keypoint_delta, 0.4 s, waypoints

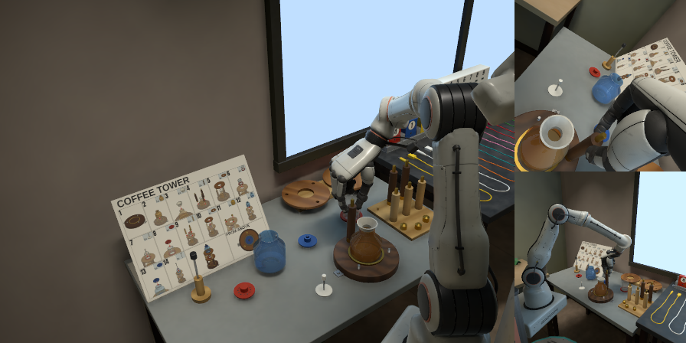R 221 776 1059, 0 100 -2, -95 -1 -32, 8, tips 21 46 177, 22 87 179, 10 63 98, -14 58 88, -31 57 79. Base. Camera 935, -4 52 85, 100 7 0

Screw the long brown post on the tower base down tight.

R500500499505500502496500500t491498499i509502499m500500499r500500500l500500500 B500500500
